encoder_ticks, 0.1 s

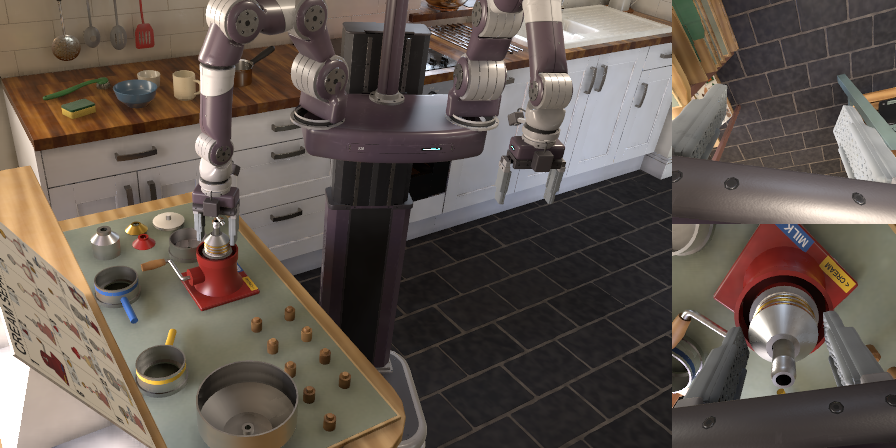R joints 57 24 50 102 -1 4 -41, 216 -426 152, 0 0 -100, 26 97 0, 66. L joints 2 13 14 112 0 41 -1, 405 197 363, 0 0 -100, 0 100 0, 94. Torso joints 924. Base. Camera 1521 -371 1012, -84 14 -53, 12 99 6
2693,2317,2620,3205,2037,2094,1584,66,2065,2197,2208,3317,2048,2518,2031,94,924,0,0,2048

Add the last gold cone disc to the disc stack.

2694,2284,2608,3229,2039,2115,1582,66,2066,2197,2208,3318,2048,2517,2030,94,924,0,0,2048
